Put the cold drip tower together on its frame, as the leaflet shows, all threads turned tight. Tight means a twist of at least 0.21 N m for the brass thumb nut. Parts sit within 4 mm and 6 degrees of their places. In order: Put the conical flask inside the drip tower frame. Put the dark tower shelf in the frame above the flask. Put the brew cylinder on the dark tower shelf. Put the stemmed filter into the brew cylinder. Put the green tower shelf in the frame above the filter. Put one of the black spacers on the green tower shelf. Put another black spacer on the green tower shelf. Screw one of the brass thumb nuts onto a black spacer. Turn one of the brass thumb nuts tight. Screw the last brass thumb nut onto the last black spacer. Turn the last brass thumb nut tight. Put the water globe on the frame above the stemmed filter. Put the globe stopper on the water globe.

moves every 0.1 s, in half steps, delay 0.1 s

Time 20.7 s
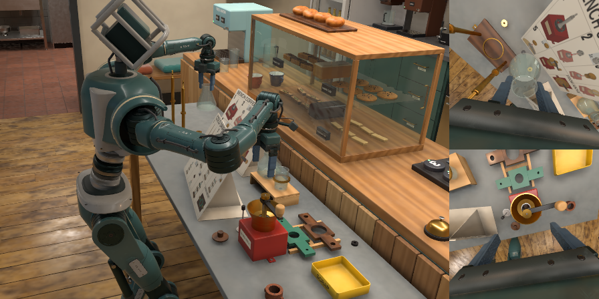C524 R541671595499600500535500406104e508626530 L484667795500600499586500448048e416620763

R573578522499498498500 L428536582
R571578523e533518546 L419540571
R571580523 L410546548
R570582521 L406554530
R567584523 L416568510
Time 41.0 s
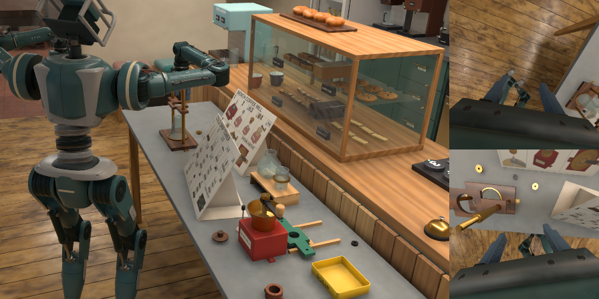C524 R462669767500600501568500427076e503625701 L321660799500600500589500546065e261617755

R579492415498476501500
R579492415497478499500
R580492417497478499500
R580492417497478499500
R580494419498478501500
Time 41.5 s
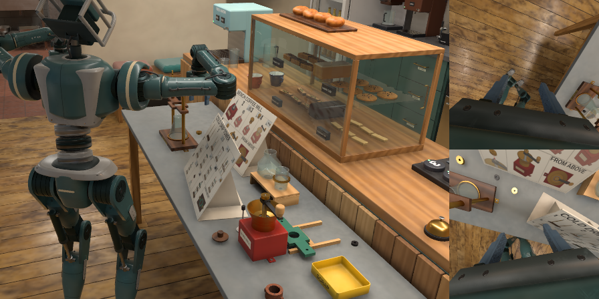C524 R483667745500600500582500442076e506628673 L321660799500600500589500546065e261617755

R583496419500478500500
R584498421500478500500
R584498421499478498500
R584500421497478499500e474518433
R584504421498478501500e476512441
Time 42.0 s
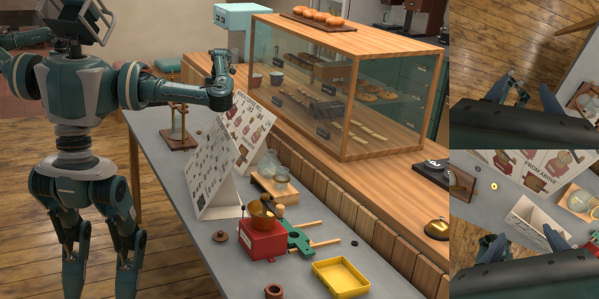C524 R504666725500600500592500460076e500632651 L321660799500600500589500546065e261617755

R582510422500478500500e473490440
R582514422499478498500e475478443
R581522425499478498500
R580534428500480500500
R581542429500480500500
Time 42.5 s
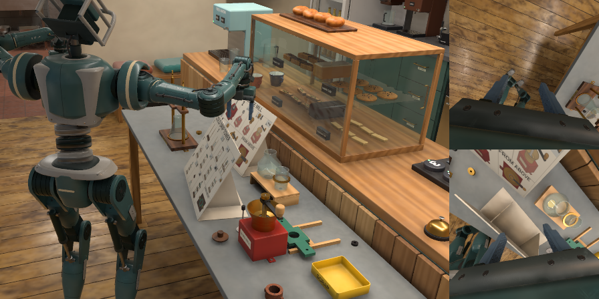C524 R526670705500600500598500478076e493629638 L321660799500600500589500546065e261617755

R580546432499480498500
R579548435499480498500e496504491
R580548436499482498500e503506501
R580548436500482500500e506506508
R581550438500480500500e511506517 Le501502502
